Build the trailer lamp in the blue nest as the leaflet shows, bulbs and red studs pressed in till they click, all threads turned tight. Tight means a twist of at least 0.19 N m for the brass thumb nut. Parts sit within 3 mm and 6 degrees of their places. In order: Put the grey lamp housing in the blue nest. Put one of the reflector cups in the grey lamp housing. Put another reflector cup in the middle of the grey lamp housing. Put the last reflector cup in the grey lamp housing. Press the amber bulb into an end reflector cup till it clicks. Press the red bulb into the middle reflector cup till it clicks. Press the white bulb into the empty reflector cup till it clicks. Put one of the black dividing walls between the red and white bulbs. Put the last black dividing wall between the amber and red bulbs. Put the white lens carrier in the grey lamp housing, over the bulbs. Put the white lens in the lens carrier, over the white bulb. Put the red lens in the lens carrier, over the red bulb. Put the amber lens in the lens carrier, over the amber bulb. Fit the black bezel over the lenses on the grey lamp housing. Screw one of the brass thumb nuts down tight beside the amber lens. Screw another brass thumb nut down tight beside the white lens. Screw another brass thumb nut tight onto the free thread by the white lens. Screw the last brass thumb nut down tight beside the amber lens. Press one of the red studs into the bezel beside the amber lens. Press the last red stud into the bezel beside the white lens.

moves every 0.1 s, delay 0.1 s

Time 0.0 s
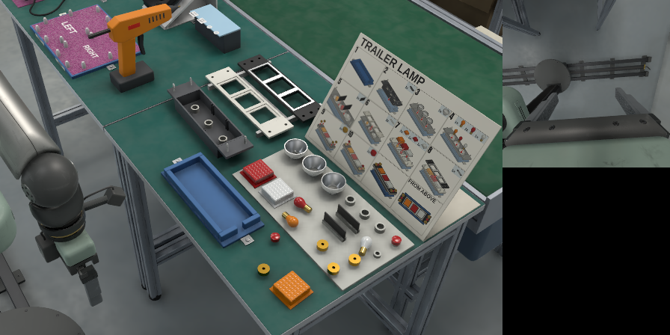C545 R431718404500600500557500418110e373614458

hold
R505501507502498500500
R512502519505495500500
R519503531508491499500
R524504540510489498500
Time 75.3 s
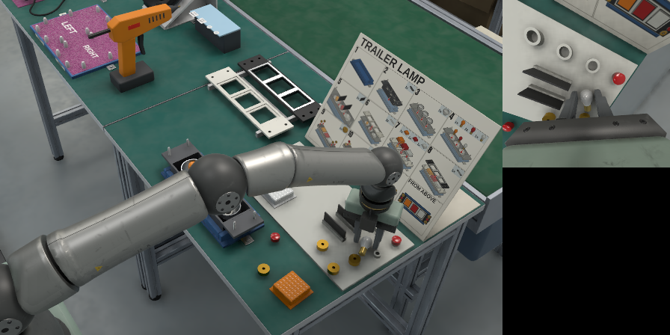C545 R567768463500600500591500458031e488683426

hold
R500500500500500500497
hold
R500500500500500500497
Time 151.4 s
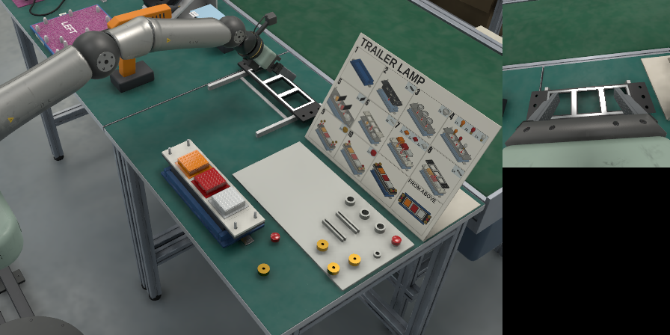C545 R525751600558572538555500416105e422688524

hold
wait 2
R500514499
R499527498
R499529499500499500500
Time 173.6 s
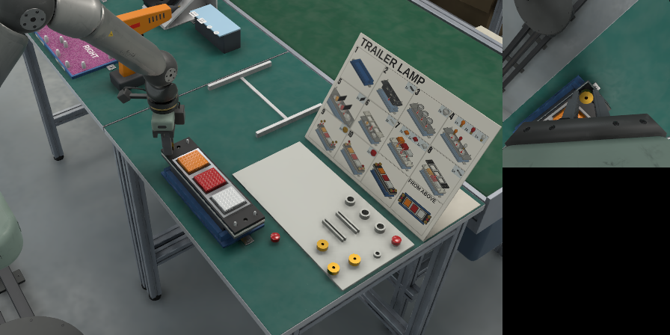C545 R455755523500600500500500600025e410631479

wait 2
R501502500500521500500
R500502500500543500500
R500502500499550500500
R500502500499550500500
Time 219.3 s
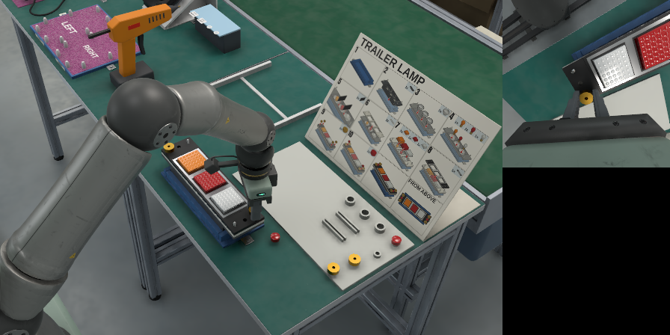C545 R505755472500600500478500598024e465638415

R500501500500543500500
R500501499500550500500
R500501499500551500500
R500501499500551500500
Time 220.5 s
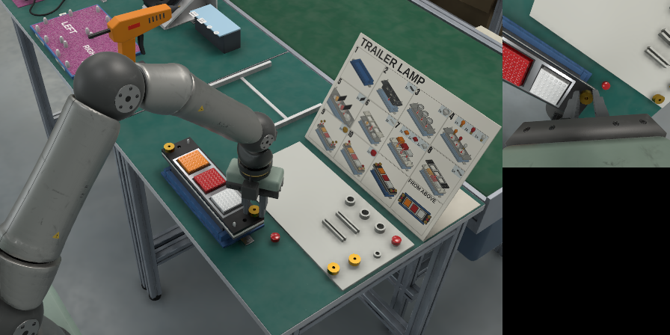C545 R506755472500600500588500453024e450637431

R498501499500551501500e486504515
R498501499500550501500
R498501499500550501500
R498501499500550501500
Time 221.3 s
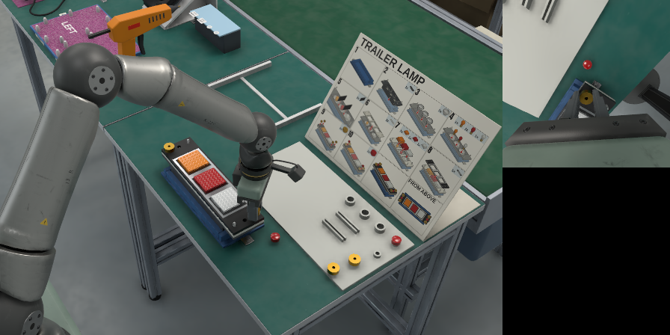C545 R506755472500600500462500407024e441641441

R498502500500550501500
R498502501500550501500e486511516
R498502501500550500500
R499502501500551500500
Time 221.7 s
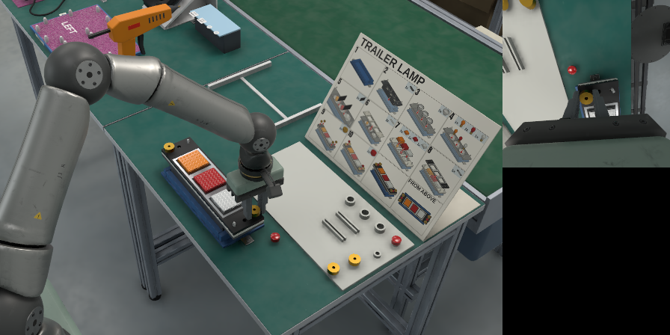C545 R505755472500600500405500470024e434645449

R499502500500547501510
R499502501500528500500
R500501501500509500500
hold
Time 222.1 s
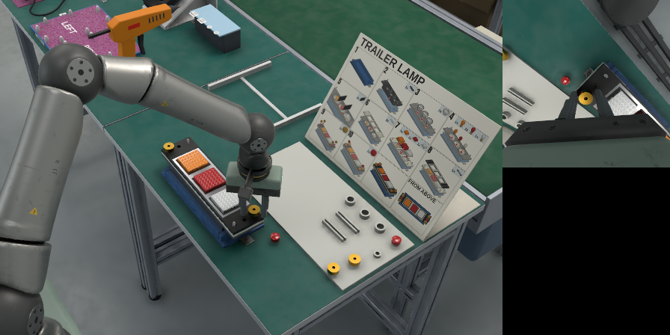C545 R505755472500600500401500514034e431648452

R500500499500496500500
R500500499500477500500
R500500500500456500500
R501500500500447500500
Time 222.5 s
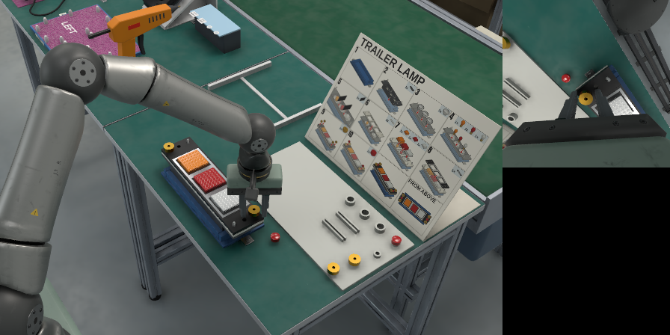C545 R505755472500600500402500479034e434646449

R500500500500446500500
R500499500500446500500e510492488
R500499500500446500500
R500500501500446500500
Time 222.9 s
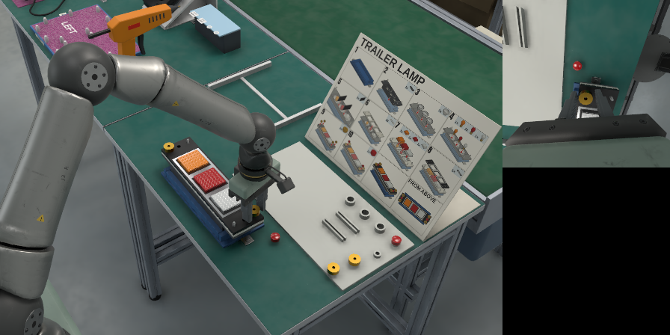C545 R505755472500600500441500419034e438643445

R500500500500446500500
R500500500500446500500
R500500500500446500500
R501500500500446500500
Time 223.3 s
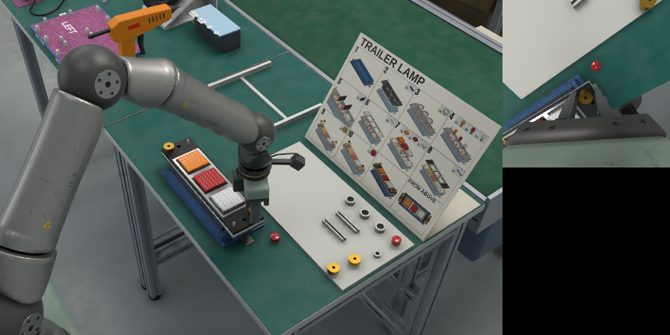C545 R505755472500600500521500402034e443640439

R500500500500446500500
R500500500500447500500e511496489
R500499500500447500500
R500500500500446501500
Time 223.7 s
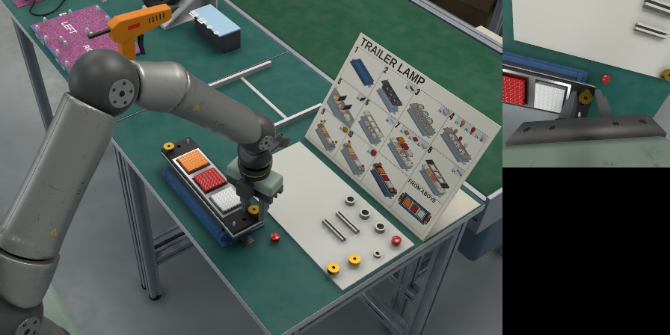C545 R505755472500600500586500450034e449638433

R500500500500446501500
R500500500500446500500
R500500500500446500500
R500500500500446500500
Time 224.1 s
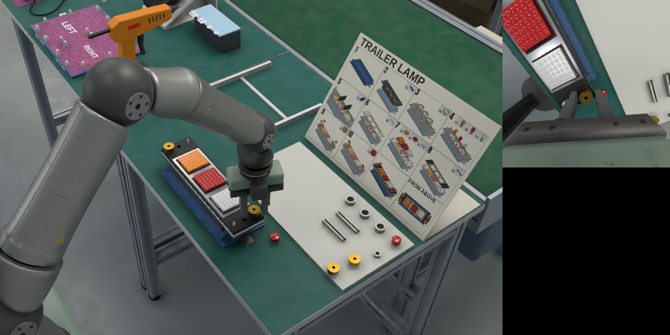C545 R505755472500600500591500541034e457637425

R500500500501446500500e510500488
R500500500501447500500
R500500500500447500500
R501500500500446500500
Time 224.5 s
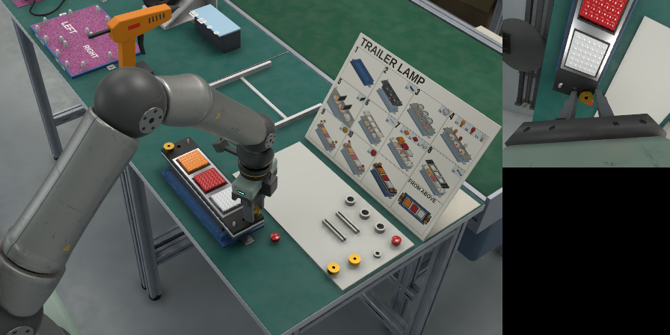C545 R505755472500600500541500591034e460637421

R501500500500446500500
R500500500500446500500
R500500500500450500500
R500500500500470500500
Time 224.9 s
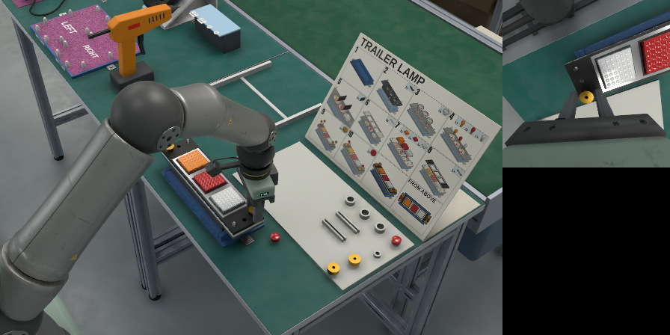C545 R505755472500600500460500592034e466639415

R500500500501490500500
hold
R500500499500500500486
hold
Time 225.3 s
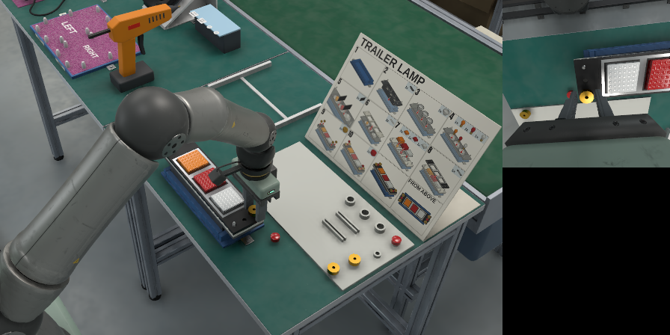C545 R505755472500600500444500583025e468639412

hold
hold
R500500500500501500494
hold
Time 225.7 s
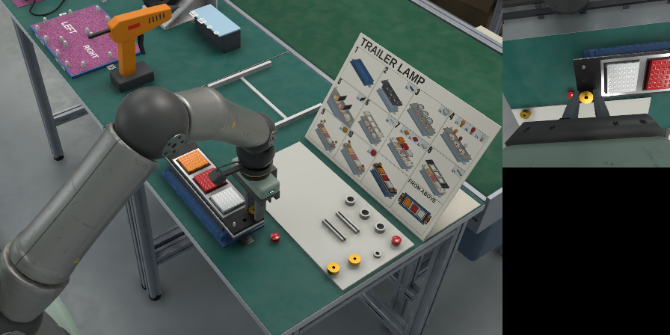C545 R505755472500600500445500583025e468639412

hold
hold
R500500500500523500500
R500500500500546500500
R500501500500553500500
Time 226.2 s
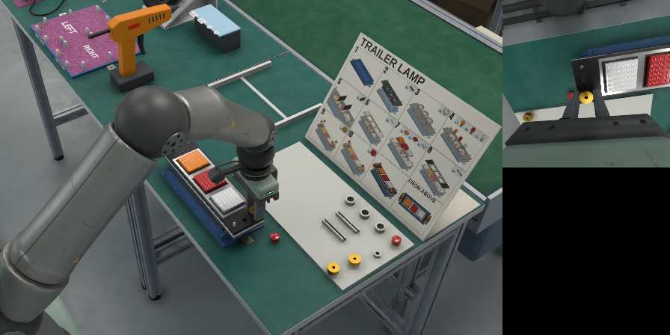C545 R505755472500600500458500591025e467639413

R500501500500554500500e485496516
R500501500500554500500
R500501500500554500500
R500501501500554500500
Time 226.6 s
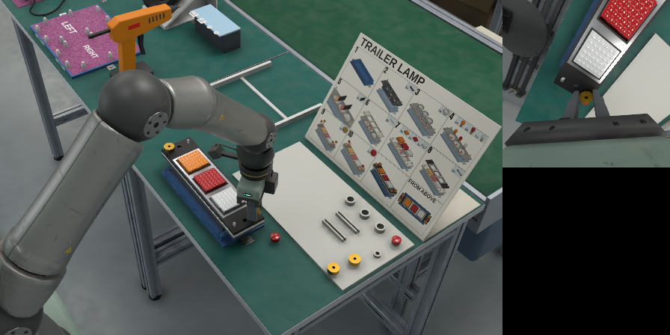C545 R505755472500600500548500588025e460637421

R500501501500554500500
R500501501500554500500
R500501500500554501500
R500501500500554501500
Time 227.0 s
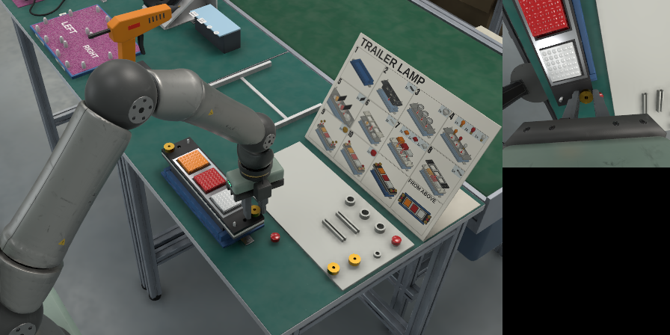C545 R505755472500600500594500533025e456637425

R500501500500554500500e485502516
R500501500500554500500
R500501500500553500500
R500501500500554500500
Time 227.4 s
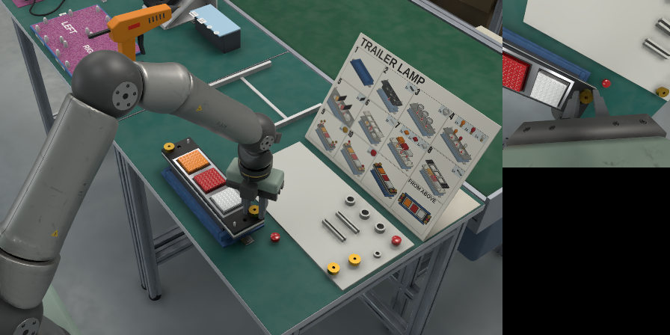C545 R505755472500600500582500443025e448638433

R500501500500554500500
R500501500500554501500
R500501500500554501500
R501501500500554500500
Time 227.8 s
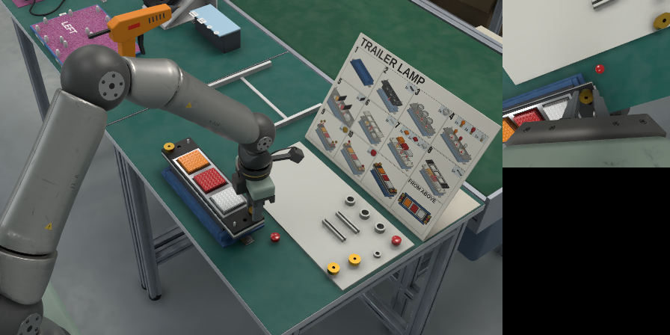C545 R505755472499600500513500401025e443640439

R501501500499554500500e485509516
R500501500499554500500
R500501500500554500500
R500501500500554500500
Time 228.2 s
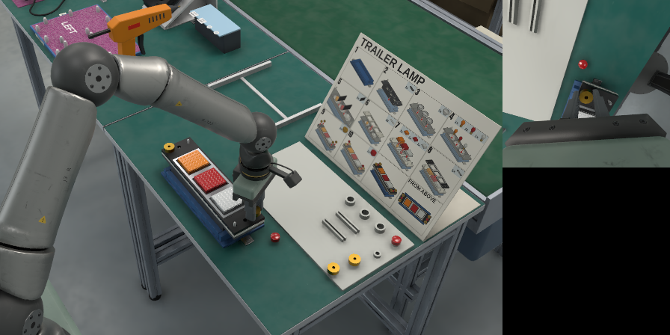C545 R505755472500600500443500418025e439642444

R500501499499553500500
R500501499499554500500
R500501500500550500510e487512515
R500501500500531500509
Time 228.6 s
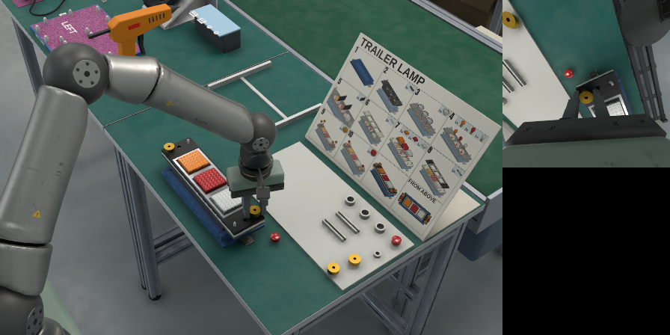C545 R505755472500600500401500487025e433647450

R500500500500506500500
R500500499500478500500
R500500499500456500500
R500500500500447500500
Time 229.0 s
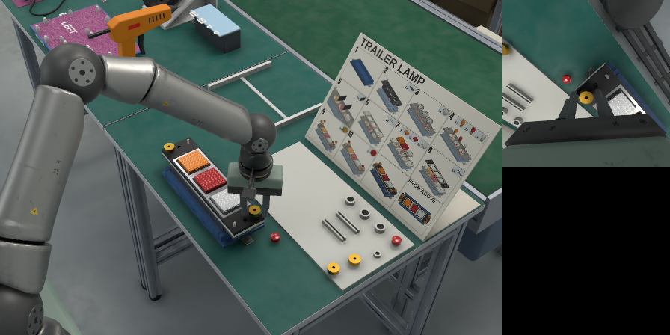C545 R505755472500600500400500499034e432648451

R500499500500446500500
R500499500500446500500
R500500500500446500500
R500500501500446500500e511494488
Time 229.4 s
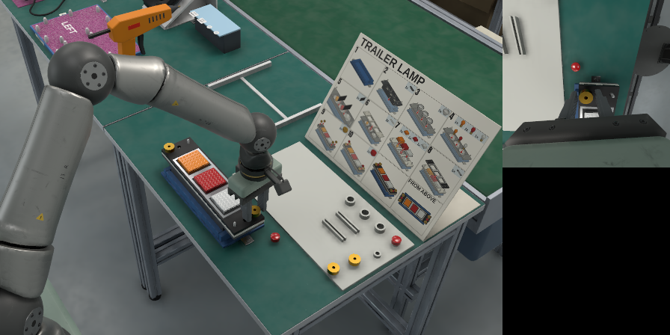C545 R505755472500600500441500419034e440642443

R500500500500446500500
R500500500500446500500
R500500500500446500500
R500499500501446500500
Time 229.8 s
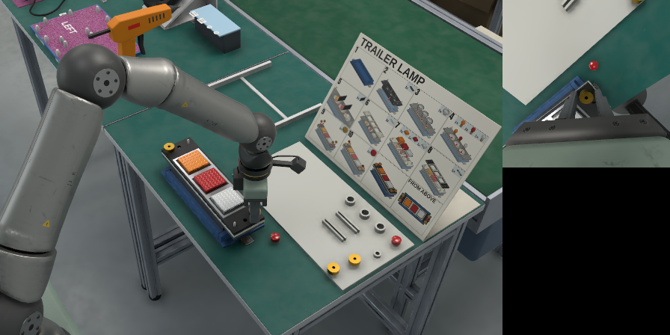C545 R505755472500600500510500401034e444640439

R500500500500446500500
R500500500500447500500
R500500500500447500500e511498489
R500500499500446500500
